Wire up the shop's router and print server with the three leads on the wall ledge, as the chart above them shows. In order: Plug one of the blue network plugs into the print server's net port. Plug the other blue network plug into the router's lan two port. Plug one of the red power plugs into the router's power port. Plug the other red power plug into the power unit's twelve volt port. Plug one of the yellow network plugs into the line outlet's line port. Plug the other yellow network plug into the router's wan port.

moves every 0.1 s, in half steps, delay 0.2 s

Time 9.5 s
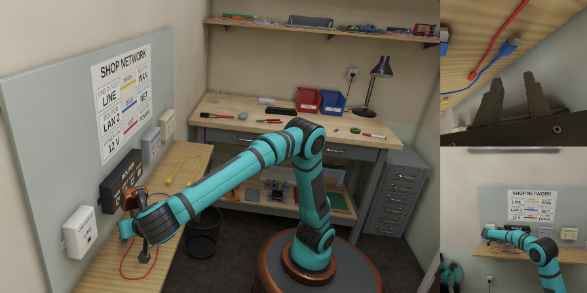C527 R441666431455561565414489450027

R501500487498558505500
R500510494497546503500
R498516500498532501500
hold
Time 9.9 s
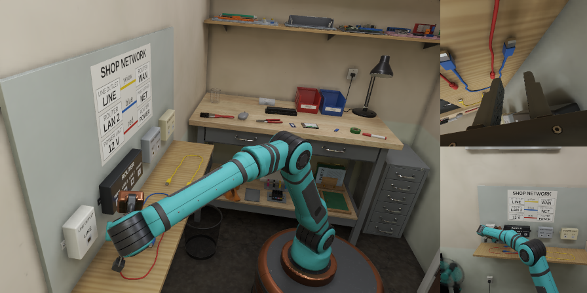C527 R441666429477561575403484483027

R500504502500508500500
R502500502
hold
hold
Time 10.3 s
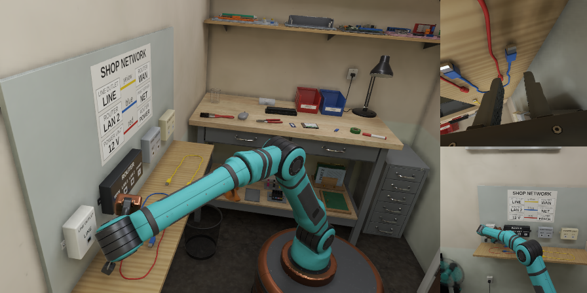C527 R440668429483562577402484490027

R501496506500488498500
R499496508500474496500
R499494512500458496500
R496496514501448494500
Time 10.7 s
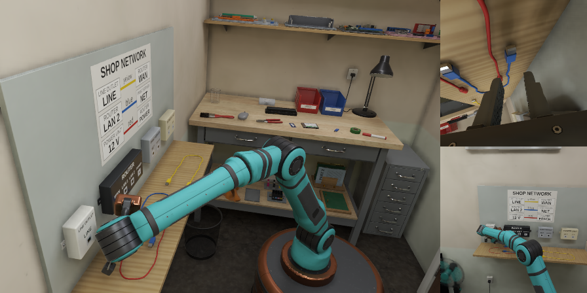C527 R440668429479562576402485485027

R497494514501438494500
R497494511502434492500
R498494510503430493500
R497494510505430494500
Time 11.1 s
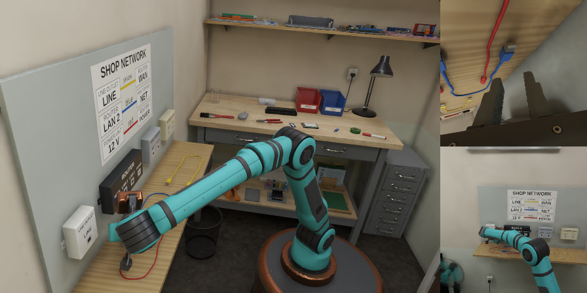C527 R439668431458562566412490454027

R499496509505430496500
R501494508505430497500
R500494508504430496500
R502492509506430495500
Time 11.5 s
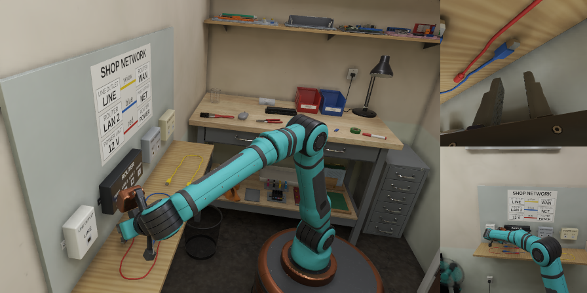C527 R438668433437562547436495423027

R503494508507430496500
R504494507506430499500
R503494507506430500500
R506494507506430498500
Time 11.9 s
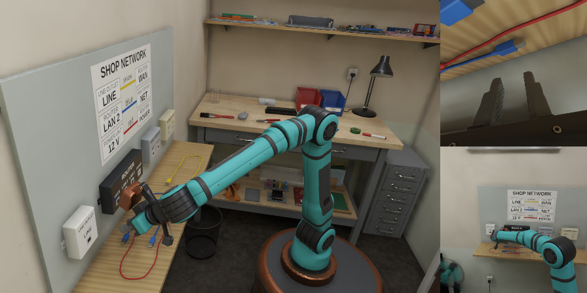C527 R438667434425563522472500404027

R507492507508430499500
R508494505506430501500
R508492506506438502500
R507492507504446502500
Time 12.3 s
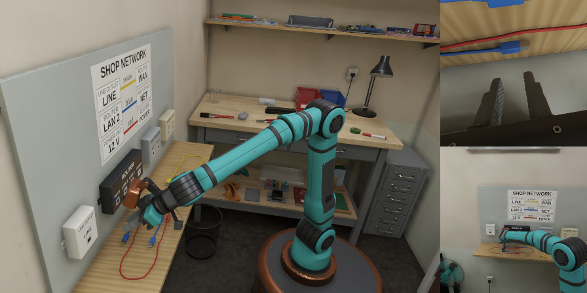C527 R439667434423563494512505401027

R507492508504454503500
R506494508503456503500
R505492508503458503500
R508492508503460503500
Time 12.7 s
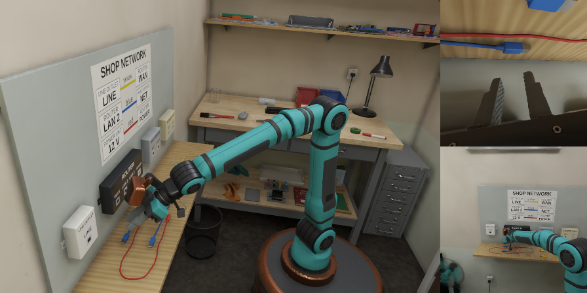C527 R440666435427563473540508409027

R507494508504460505500
R509494508505458503500
R509494508505454503500
R511494508502452504500
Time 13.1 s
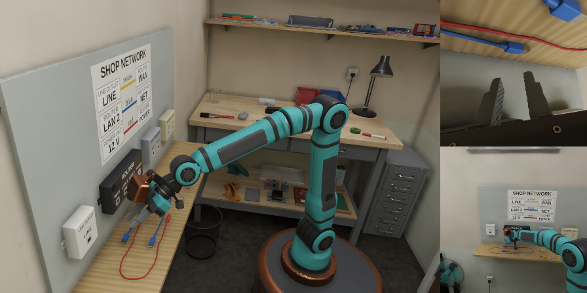C527 R441666437434563459560511421027

R511496509503448505500
R510500507503452506500
R504508505501458504500
R501512502500470503500
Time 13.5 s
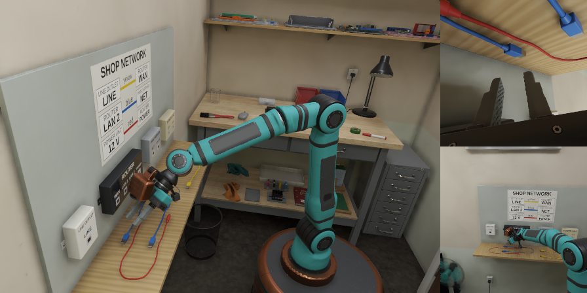C527 R442666438446562443579514441027

R499508503
hold
hold
hold
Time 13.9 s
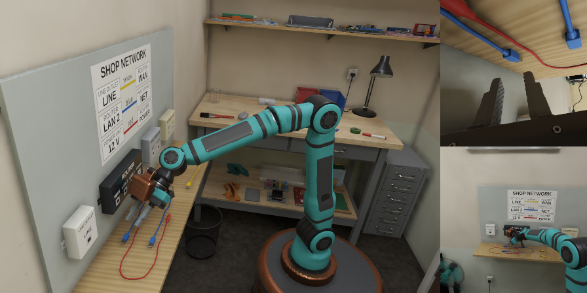C527 R442668438453562437586515451027

hold
R494512494
R489526488503500501500
R485538481
R485538481
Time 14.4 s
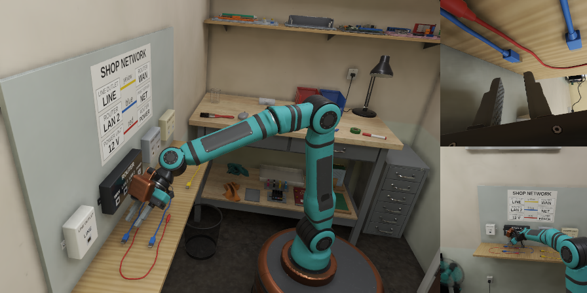C527 R441670437453562437586515451027

R488532484
R490524487
R493514492
R498508497
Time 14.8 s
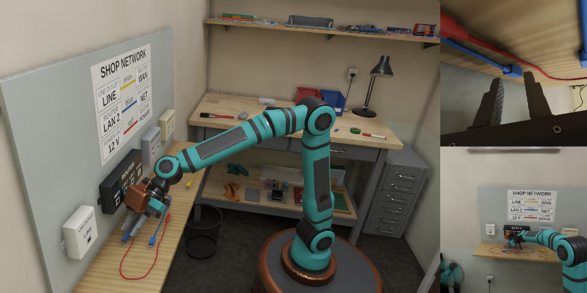C527 R438676434453563438586516452027

hold
R501500502
hold
R500500500500500500473
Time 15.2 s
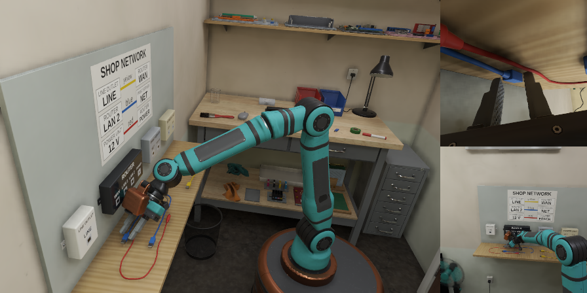C527 R438677434453562437586516452027

hold
hold
hold
R504494500
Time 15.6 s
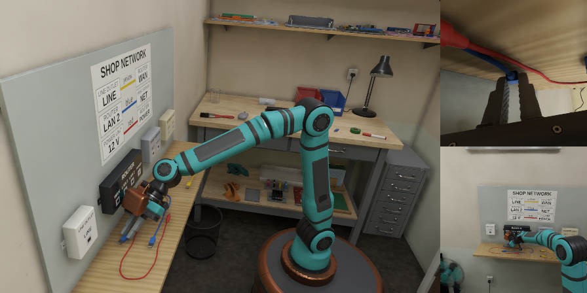C527 R438677434453562437586516452014

R509488500
R517474497
R524460498
R524458498
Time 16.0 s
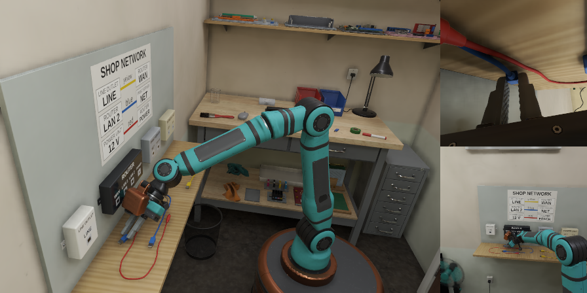C527 R439676433453563437586516452014

R518470499
hold
hold
hold
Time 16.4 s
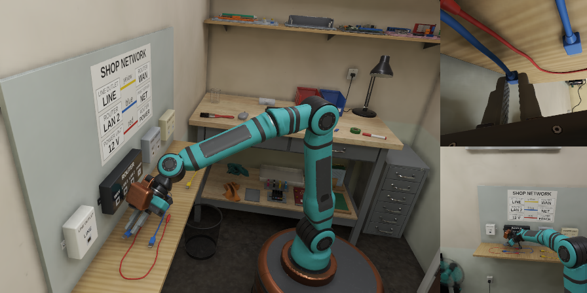C527 R442671433453563437586516452014

R517476506499506498500
R532454516499512498500
R542436545499518498500
R543432579499522498500
R534440613501526497500
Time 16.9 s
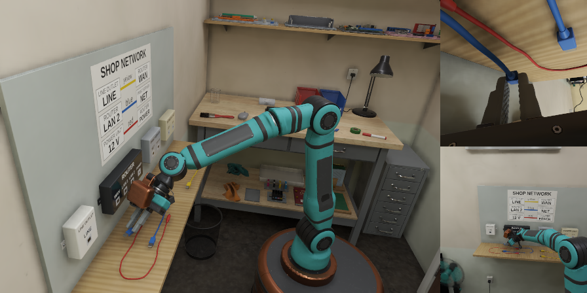C527 R444667434451563439584515448014

R527450636499526496500
R523458645499526496500
R520462650499528496500
R521466653500534497500
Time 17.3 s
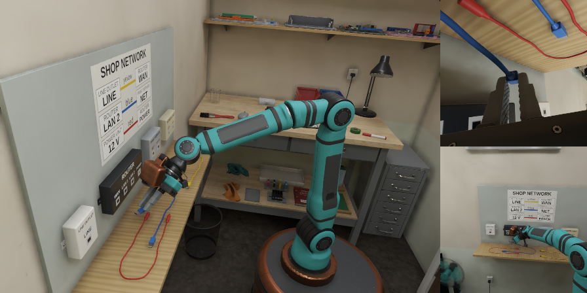C527 R450658453444563446576513437014

R521466655499542496500
R521466650499552496500
R518470640498560493500
R518472623496566492500
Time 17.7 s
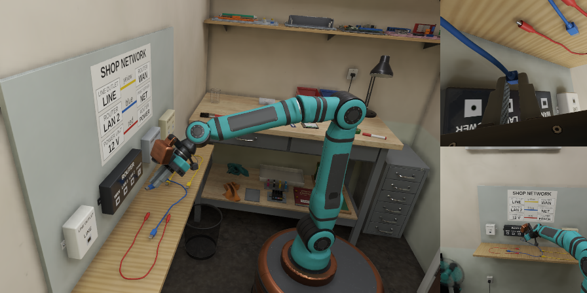C527 R453652478436564457563510423014

R515476608494568494500
R513480596494570495500
R512482586495570496500
R507484574495564497500
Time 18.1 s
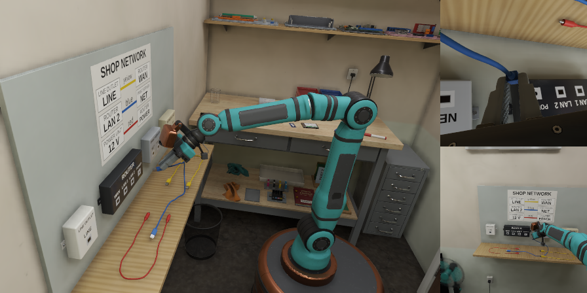C527 R456648498428566480531505405014

R504484563494558499500
R494486552496546500500
R488490538498536500500
R488494523
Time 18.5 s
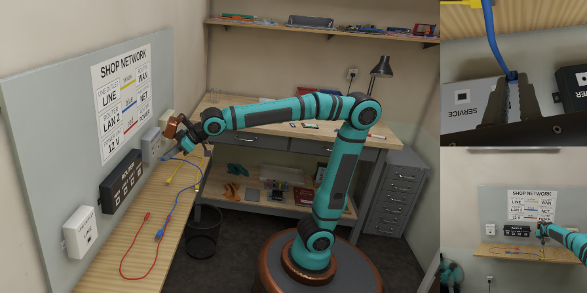C527 R457646510426567504495501400014

R493496511500510500500
hold
hold
hold
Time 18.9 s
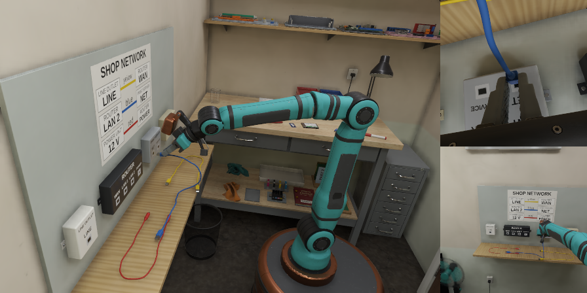C527 R455645514427568513483500401014

hold
R502498500
R502498498
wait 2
R502498500
hold
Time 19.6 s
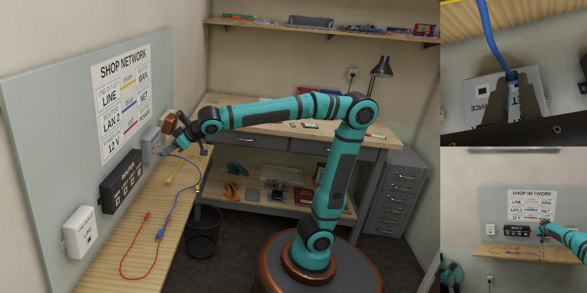C527 R455645514427568513483500401014

hold
R498498500
R494496501
R490496502
R488496502
R488496502
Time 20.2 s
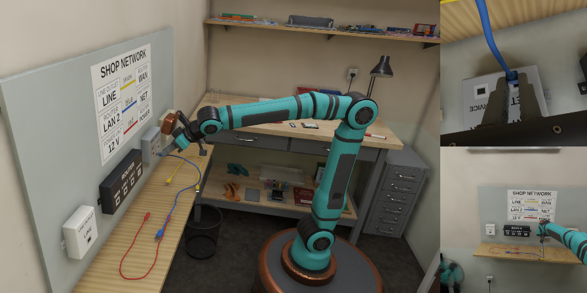C527 R454645514427568513483500401014

R490496502
R490496504
R490498504
R488498502
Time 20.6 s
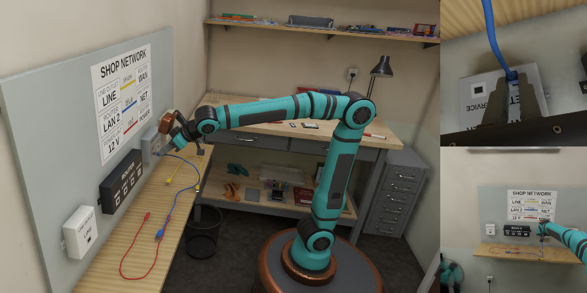C527 R452645514427568513483500401014

R488498502
R486498502
R484500503
R484498503
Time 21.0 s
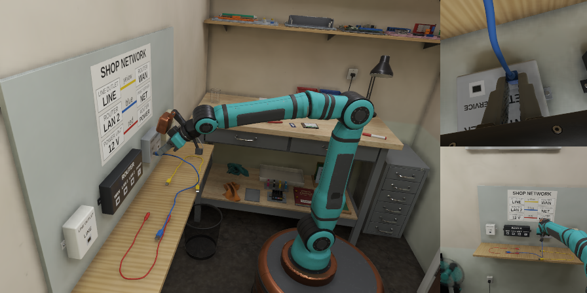C527 R450645515428568513483500401013

R482500503
R478500504498500502500
hold
hold
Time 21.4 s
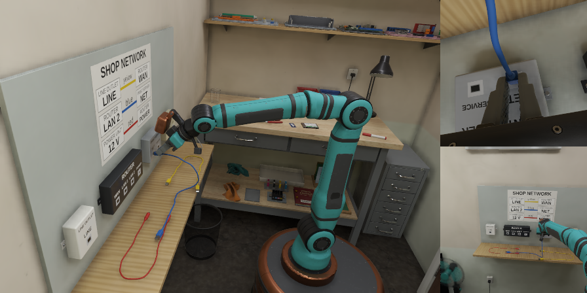C527 R449645515429569512483501401013

R500498500500500500500
R500500502501500504500
hold
hold
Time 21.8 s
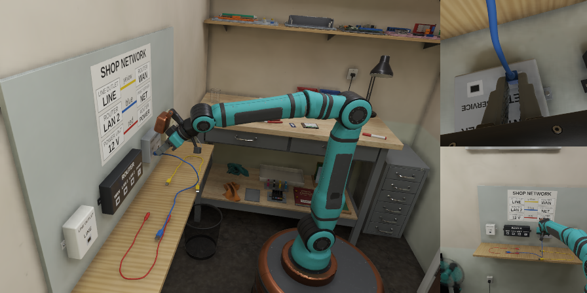C527 R449645515429570512483500401013

hold
hold
R498498502500500502500
R494500503
R490500504
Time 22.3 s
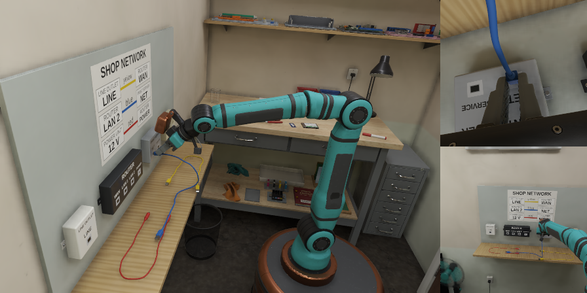C527 R449645515428569512483500401013

R487500504
R483500505
R479500506
R475500506
hold
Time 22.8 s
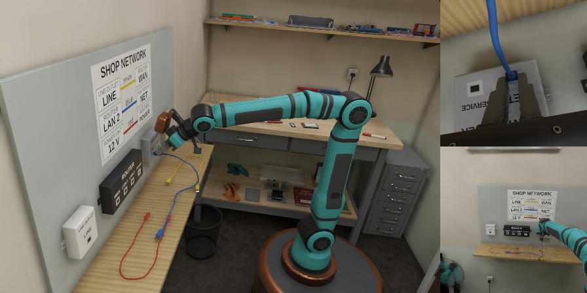C527 R449645515429570512483500401013

hold
R485500505
R488500504
R492500503
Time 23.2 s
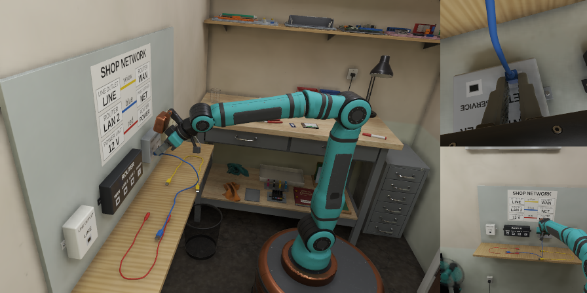C527 R449645515430570512483500401013

hold
R492500503
hold
hold
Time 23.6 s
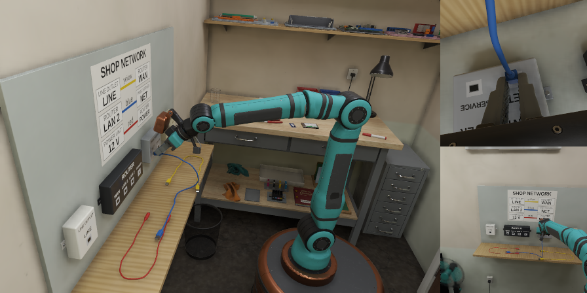C527 R449645515429569512483500401013

R490500504501500506500
R490502504
R488502504501500508500
hold
R487502504
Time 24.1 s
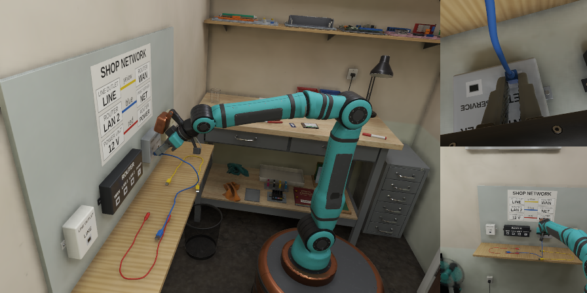C527 R449645515428568512483500401013

R487502504501500504500
R488502504
hold
hold
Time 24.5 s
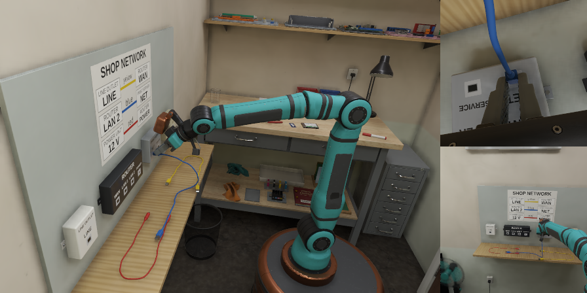C527 R448645515427567512484500401013

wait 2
R496502503500502502515
R498502502
hold
R508494501
hold
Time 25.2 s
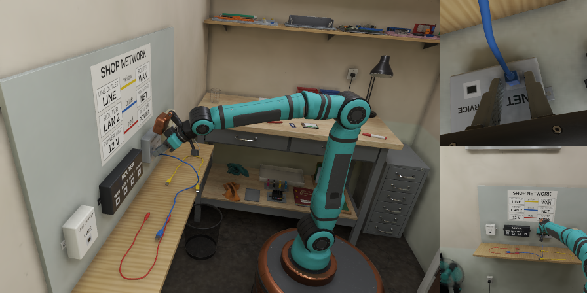C527 R447646515426566513483500401028

hold
hold
hold
hold
hold
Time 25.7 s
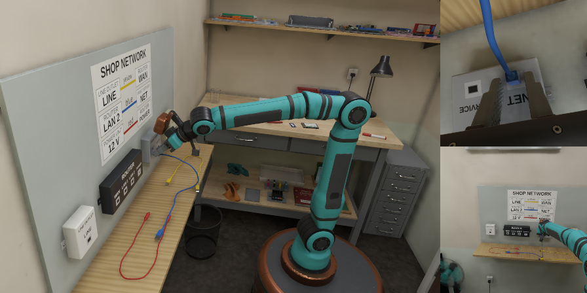C527 R447646515426566513483500401028

R504496501
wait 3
R502498500
hold
R506496499
R524480496500496500500
R545462488500490500500
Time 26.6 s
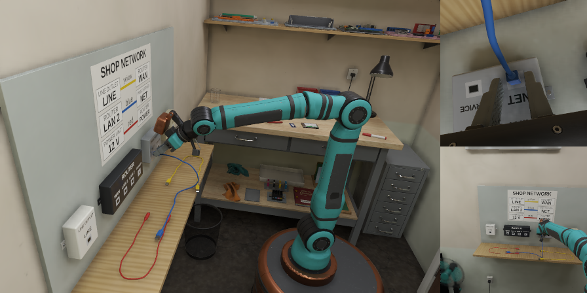C527 R448645515426566513483500401028

R554442473500476500500
R550436456500460498500
R532452432500446496500
R517478409500436494500
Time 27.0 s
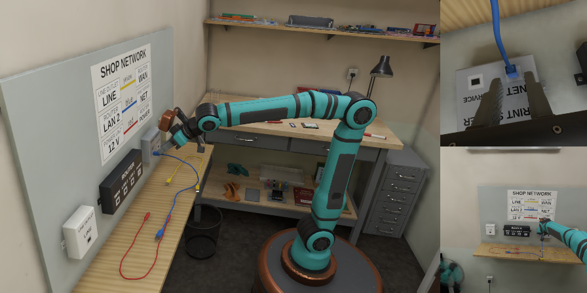C527 R454639512425566507491500400028

R508502392500430494500
R505516384501428494500
R505522382499426494500
R506526380500426494497
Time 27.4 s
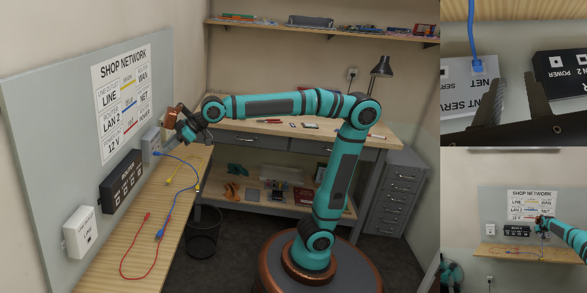C527 R457636498430569481527501404028

R506526380500426496500
R509528378502426497500
R509530377502426497500
R510530374501426496500
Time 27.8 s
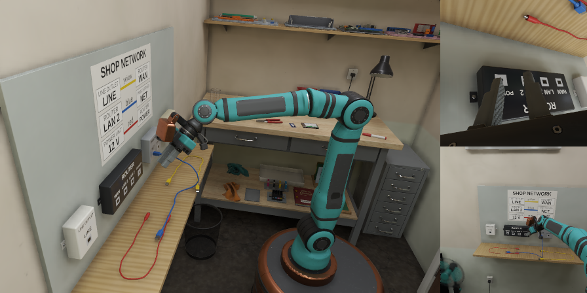C527 R458641478446571456564500423025

R511534367503428495500
R510538365504428495500
R508546369502436496500
R505552382501446497500
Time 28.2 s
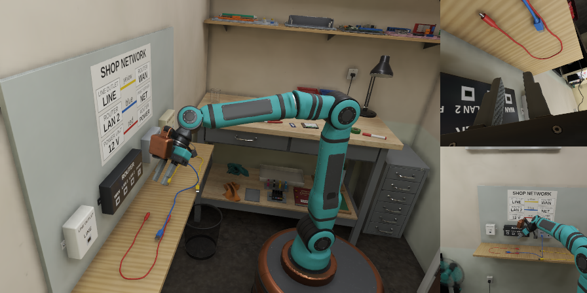C527 R459646456470574440589500455025

R500554411501462497500
R498552441502478500500
R498534470500490500500
R500516488
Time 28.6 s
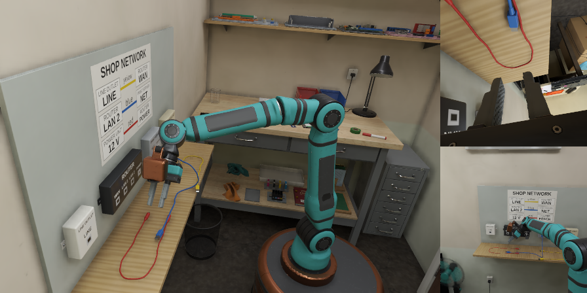C527 R460655438489575435599500483025

hold
hold
hold
hold
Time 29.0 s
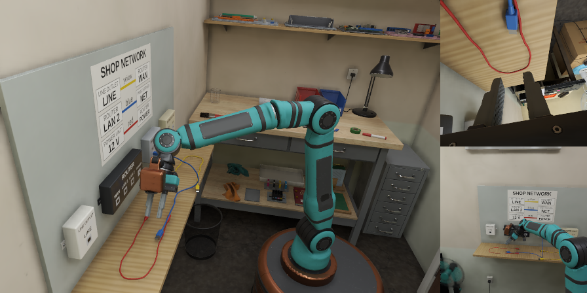C527 R459658435491575435599500486025

R508510515499504496500
R515522530499510490500
R523532543498516486500
R524534549497518484500
R520536539498514488500
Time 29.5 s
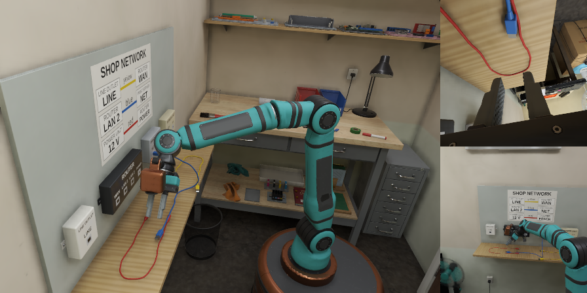C527 R460661438491575435598496482025

R512534526498508492500
R507524513499504496500
hold
hold
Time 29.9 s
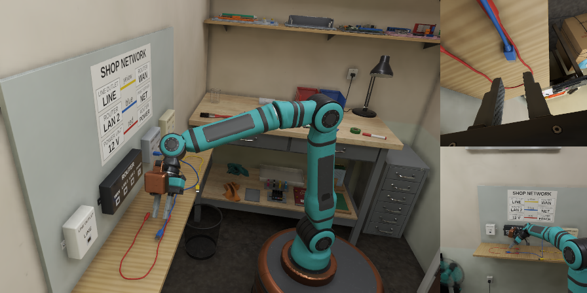C527 R463667443491575434596490475025

hold
hold
R501512496499500496497
R499526488500500492500
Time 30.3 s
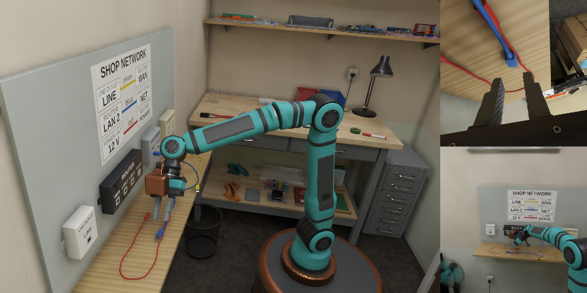C527 R463668444491575434596489475025

R499538482499498490500
R499540482497498490500
R502532483
R503524487499500496500
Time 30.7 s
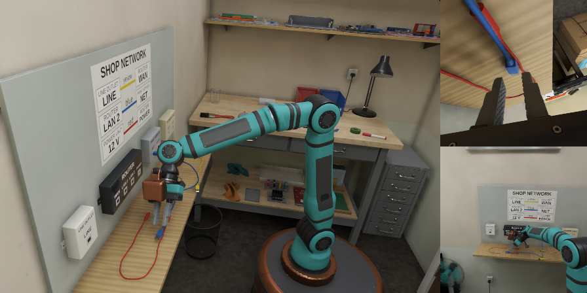C527 R463674441495575434596484475022

R502516491
hold
R502502499
hold
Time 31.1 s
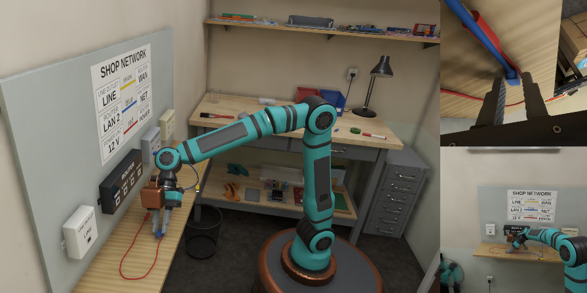C527 R463678439497575434595483475022

R504498501500500500478
hold
R502498501
hold
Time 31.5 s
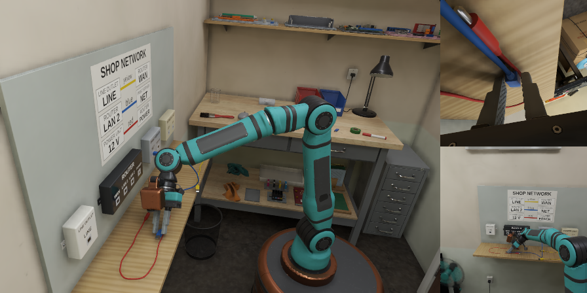C527 R463678439497575434595483475014

R501492502
R501484502
R499472502
R495458503
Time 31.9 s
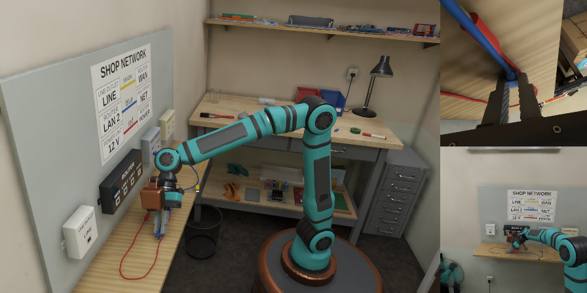C527 R463677439497575434595482475013

R495458503
R497470503
hold
hold
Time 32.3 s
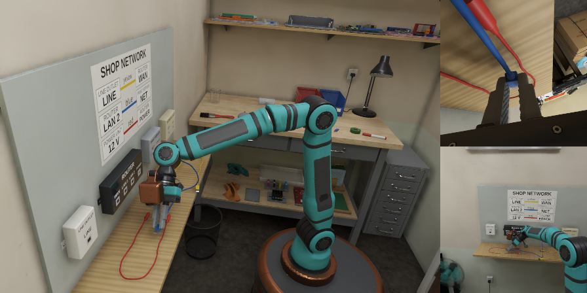C527 R462672439497575434595483475013

hold
hold
R499476502499512502500
R495454505501524504500
R493440512502540506500
